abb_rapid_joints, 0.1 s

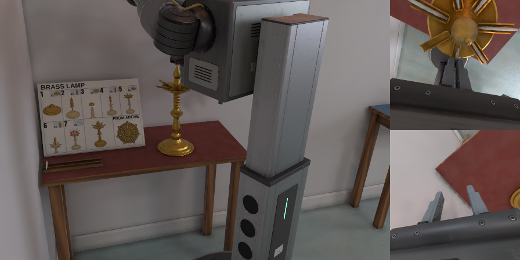R joints 87 50 -125 115 -50 -35 107, 466 -362 866, 31 -8 -95, -61 75 -26, 46. L joints 106 -11 -107 103 -67 13 14, 389 -62 1029, -3 1 -100, -17 -99 0, 5. Torso joints 818. Base. Camera -706 910 1496, 66 -62 -42, -67 -74 4
T_ROB_R: MoveAbsJ [86.6,50.4,-124.7,115.3,-50.3,-34.6,107.2], vmax, fine, tool0;
T_ROB_R: g_MoveTo 46.2;
T_ROB_L: MoveAbsJ [106.0,-10.9,-106.8,102.8,-66.9,12.7,14.0], vmax, fine, tool0;
T_ROB_L: g_MoveTo 4.6;
Set_torso [817.6];
Set_base [0.0,0.0,0.0];

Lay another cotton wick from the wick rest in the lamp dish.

T_ROB_R: g_MoveTo 46.5;
T_ROB_L: MoveAbsJ [103.7,-11.4,-108.4,102.2,-66.2,10.5,13.6], vmax, fine, tool0;
T_ROB_L: g_MoveTo 0.5;
